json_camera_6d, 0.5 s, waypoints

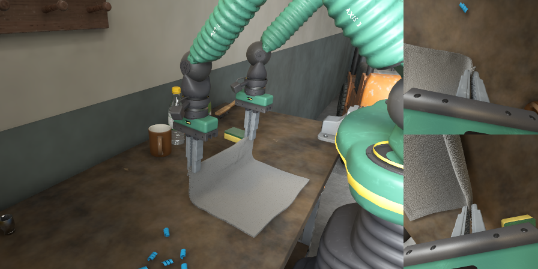R 160 2 960, -3 91 41, -74 -29 60, 7. L -20 83 763, -3 92 40, -75 -29 60, 6. Camera 478, 2 -92 -40
{"right": {"position": [0.160, 0.002, 0.960], "rotation": [-0.667, 0.285, -0.689, -0.745, -0.290, 0.601], "gripper": 0.007}, "left": {"position": [-0.020, 0.083, 0.763], "rotation": [-0.666, 0.283, -0.690, -0.746, -0.287, 0.601], "gripper": 0.006}}

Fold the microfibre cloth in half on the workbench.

{"right": {"position": [0.167, 0.002, 0.953], "rotation": [-0.667, 0.285, -0.688, -0.745, -0.271, 0.610], "gripper": 0.006}, "left": {"position": [-0.013, 0.084, 0.756], "rotation": [-0.667, 0.290, -0.687, -0.745, -0.274, 0.608], "gripper": 0.011}}
